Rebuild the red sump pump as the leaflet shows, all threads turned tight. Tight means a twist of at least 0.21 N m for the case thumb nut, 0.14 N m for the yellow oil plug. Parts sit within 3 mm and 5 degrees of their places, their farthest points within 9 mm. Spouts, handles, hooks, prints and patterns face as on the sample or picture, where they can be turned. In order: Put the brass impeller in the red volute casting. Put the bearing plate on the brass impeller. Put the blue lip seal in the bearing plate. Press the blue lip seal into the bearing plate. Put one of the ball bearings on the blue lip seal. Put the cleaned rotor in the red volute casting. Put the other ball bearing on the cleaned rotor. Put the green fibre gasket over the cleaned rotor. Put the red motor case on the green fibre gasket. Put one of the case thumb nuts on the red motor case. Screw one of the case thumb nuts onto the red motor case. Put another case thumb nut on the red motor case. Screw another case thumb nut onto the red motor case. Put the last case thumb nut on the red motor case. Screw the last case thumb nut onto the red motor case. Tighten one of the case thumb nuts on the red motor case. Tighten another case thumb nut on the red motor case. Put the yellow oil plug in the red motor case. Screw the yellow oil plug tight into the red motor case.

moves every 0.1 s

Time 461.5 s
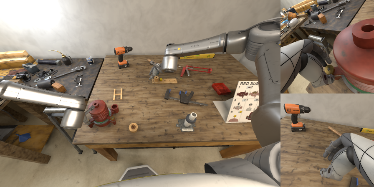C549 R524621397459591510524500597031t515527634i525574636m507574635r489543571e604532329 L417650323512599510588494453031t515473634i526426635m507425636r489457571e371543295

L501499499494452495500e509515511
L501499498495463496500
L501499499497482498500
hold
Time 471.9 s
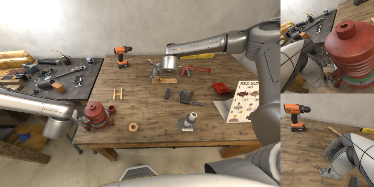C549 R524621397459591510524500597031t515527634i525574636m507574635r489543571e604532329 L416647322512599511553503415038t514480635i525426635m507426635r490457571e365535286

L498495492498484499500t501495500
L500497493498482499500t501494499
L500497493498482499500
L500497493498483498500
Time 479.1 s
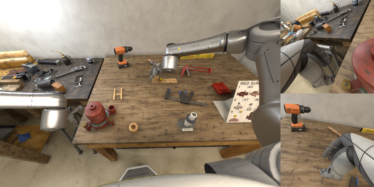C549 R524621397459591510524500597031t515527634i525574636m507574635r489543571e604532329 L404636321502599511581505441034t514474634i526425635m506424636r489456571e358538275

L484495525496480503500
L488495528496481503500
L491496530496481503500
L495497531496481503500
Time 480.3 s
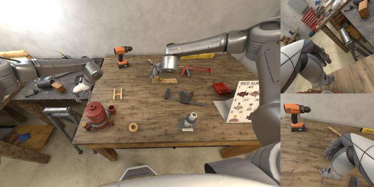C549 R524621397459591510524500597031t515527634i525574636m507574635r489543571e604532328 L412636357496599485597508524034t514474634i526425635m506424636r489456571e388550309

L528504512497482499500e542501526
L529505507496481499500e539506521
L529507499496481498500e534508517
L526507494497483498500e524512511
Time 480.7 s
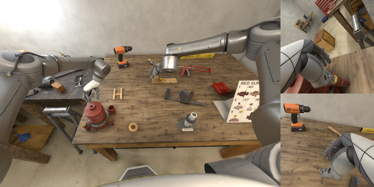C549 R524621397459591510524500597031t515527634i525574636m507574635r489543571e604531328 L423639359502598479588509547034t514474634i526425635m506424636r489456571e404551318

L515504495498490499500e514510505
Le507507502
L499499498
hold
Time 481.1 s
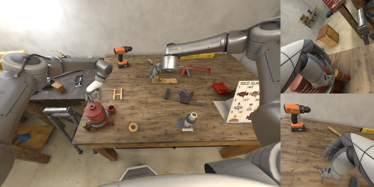C549 R524621397459591510524500597031t515527634i525574636m507574635r489543571e604531328 L427640358504597478583509555034t514474634i526425635m506424636r489456571e407553320

hold
hold
L500507496
L501515494501499499500
L501517493
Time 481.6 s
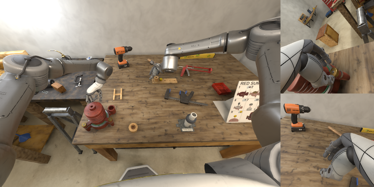C549 R524621397459591510524500597031t515527634i525574636m507574635r489543571e604531328 L427643357505597478583509555034t514474634i526425635m506424636r489456571e406555319

L500516494
L500514496
L500510497
hold
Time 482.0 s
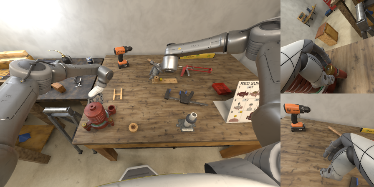C549 R524621397459591510524500597031t515527634i525574636m507574635r489543571e604531328 L428650356505597478583508556034t514474634i526425635m506424636r489456571e407559319

hold
hold
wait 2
L499499498
hold
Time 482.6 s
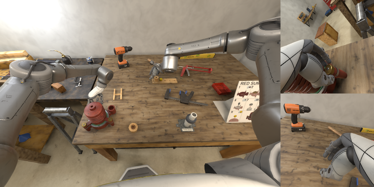C549 R524621397459591510524500597031t515527634i525574636m507574635r489543571e604531328 L428650355505597478583508556034t514474634i526425635m506424636r489456571e407559319

hold
hold
Lt501496500i500503500m500504500
Lt501494500i500504500m500505500
Li500504500m500505500
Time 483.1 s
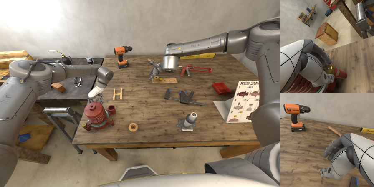C549 R524621397459591510524500597031t515527634i525574636m507574635r489543571e604531328 L427650355505597478583508556027t515471634i526428635m506428636r489456571e407559319

Lt500498500i500504500m500506500
Lt500501500i500504500m500505500
Li500504500m500506500
Li500505500m501503500
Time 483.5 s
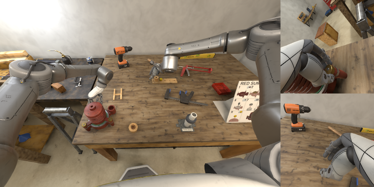C549 R524621397459591510524500597031t515527634i525574636m507574635r489543571e604531328 L427650355505597478583508556024t515471635i526431635m506432636r489456571e407559319

Li500505500m500500499
Lt502481495i499507498m500509496r500500499
Lt504464486i497515494m499517492r500500497
Lt504463485i497515493m499517492
Lt504465486i497517494m499518492r500500497
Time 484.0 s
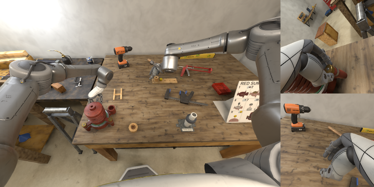C549 R524621397459591510524500597031t515527634i525574636m507574635r489543571e604531328 L427650355505597478583508556019t515468634i525433635m507434635r489456568e407559319

Lt504463485i497518493m499519491r500500497
Lt505460481i497521491m499521489r500500497
L500499498500505499500t506455478i496523490m499523488r500500497
L500500498501515497500t506453476i496523490m499524487r500499497
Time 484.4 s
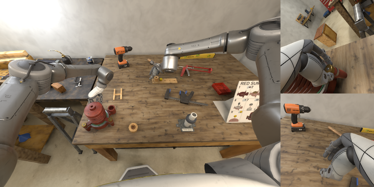C549 R524621397459591510524500597031t515527634i525574636m507574635r489543571e604531328 L428650355505597478586507550017t516468634i525434635m504436635r489456565e407559319

L500500498501521496500t505458479i496521491m501521489r500499497
L500500497501523495500t506454476i497524490m501522488r500499497
L499499499502524494500t506454476i496525489
L499500502502524494500t506454476m496520489r500499498
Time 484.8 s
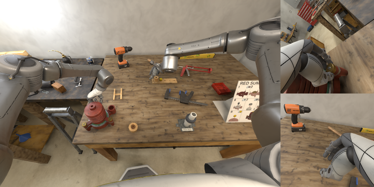C549 R524621397459591510524500597031t515527634i525574636m507574635r489543571e604532329 L427650355505597478598499518015t516467634i529433635m508440633r489455561e402554319

L499500503501524495500t506454476m497517490
L500499506502524495500t506455476i492523490m497514491r500499499
L499498506502518496500t505459478i491526489m499502499
L499498506502509497500t505459477i492526489
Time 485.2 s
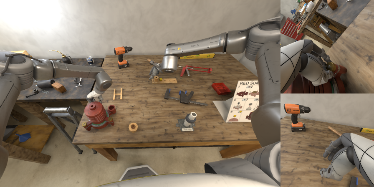C549 R524621398459591510524500597031t515527634i525574636m507574635r489543571e603532330 L428651354505597477599493490005t516463633i526430636m506454625r489454560e398550317

Lt505459477
L498498504501500500500t505459477i497529488
Lt505459477
Lt502477491i498515495
Lt500499500i499500500
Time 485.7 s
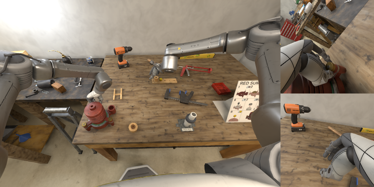C549 R524621397459591510524500597031t515527634i525574636m507574635r489543571e603532329 L428651354505597478599492487006t516464633i526428636m505455625r489454560e398549317

Lt500500499i499500500m500499500
Lt500500499i499500500
L499499504t500499499i500499500m500497501
Lt500499500m500496502
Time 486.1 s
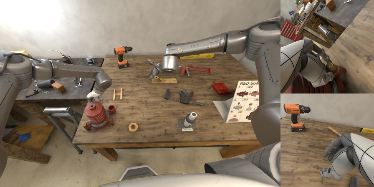C549 R524621397459591510524500597031t515527634i525574636m507574635r489543571e604532329 L428651355505597478599492487010t516467633i525426636m505456624r489454560e398549317

Lt500503499i500495499m499490503r500500501
Lt499507500i500494499m499474508r500502505
Lt499507501i500496499m500466511r500501506
Lt499504502i500499500m501461513r500501506
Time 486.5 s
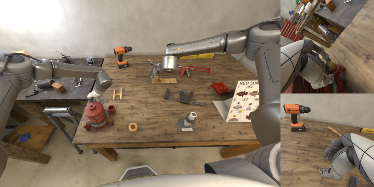C549 R524621397459591510524500597031t515527634i525574636m507574635r489543571e603532330 L428650355505597478599492487022t515472633i525421636m505448625r489455564e398549317

Li500502500m502459512r500501506
Lm504458511r500501505
Lt500499500i500505499m504456510
Li500506499m505455511
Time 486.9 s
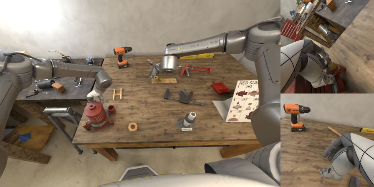C549 R524621398459591510524500597031t515527634i525574636m507574635r489543571e602532330 L427650356505598478599493488039t515473634i526422635m507414636r489456571e397549317

Lm506462508
L500500498t500502500i500499500m499511500
L504495492m497523498
L504494490i500499500m496524497
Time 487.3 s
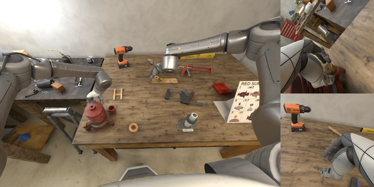C549 R524621397459591510524500597031t515527634i525574636m507574635r489543571e604531328 L428650353505597478599492487039t514475634i526423635m508416637r489456571e398548315

L502496493i500501500
L500499497
hold
hold
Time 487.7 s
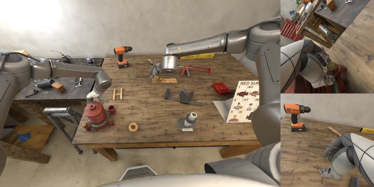C549 R524621397459591510524500597031t515527634i525574636m507574635r489543571e604532328 L428650353505597478599492487035t514475634i526424635m506423635r489456571e397548316

hold
hold
hold
L498500503500487503500t500499500i500501500m500502500
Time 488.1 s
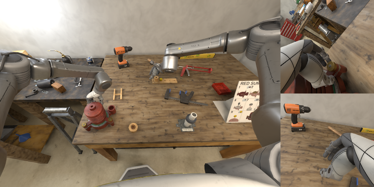C549 R524621397459591510524500597031t515527634i525574636m507574635r489543571e604532329 L428650353505598478599493490035t514475634i526424635m506423635r489456571e397548316

L496501508500474506500t500496499m500502499
L497502506500469507500t501484496i499507498m500508497r500500498
L499501501499471506500t503472491i498514496m500513495r500500497
L500499499499482504500t500501500i500499500m500499500r500500501
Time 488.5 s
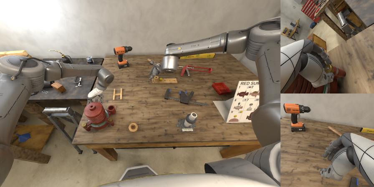C549 R524621397459591510524500597031t515527634i525574636m507574635r489543571e603531328 L428650355505598479595502532021t516468633i525430634m507430633r489456569e403555318

Lt499505502i501496502m500495503
Lt499506502i501495502m500495503
Lt499505501m500498501
Lt500501500
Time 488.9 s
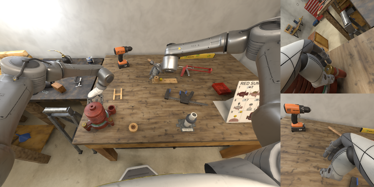C549 R524621397459591510524500597031t515527634i525574636m507574635r489543571e604531328 L427650356505598480594503534033t515474635i526425636m507425636r489456571e404555318

Li500501500
hold
L500500499t500499500
Lm500501500
hold
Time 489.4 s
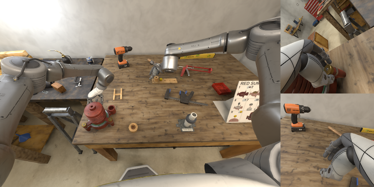C549 R524621397459591510524500597031t515527634i525574636m507574635r489543571e604531328 L427650356505598480594503534031t515473634i526426636m507425635r489456571e404556318

hold
Lt501496500i500504500m500503500
Lt501495500i500506500m500505500
Lt501495500i500506500
Lt500500499i500506500m500505500
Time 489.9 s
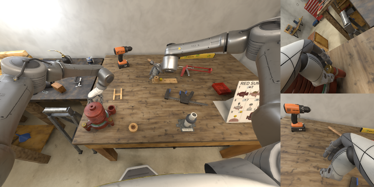C549 R524621397459591510524500597031t515527634i525574636m507574635r489543571e604531328 L427650356505598480594503534023t515470635i526431636m507430636r489456571e404556318

Lt500498500i500502500m500501500
Lt502483495i498508497m500507497r500500498
Lt504467488i497515494m500513493r500500497
Lt506457480i497520491m499519490r500500497
Lt505459481i497520492m499518491r500500497
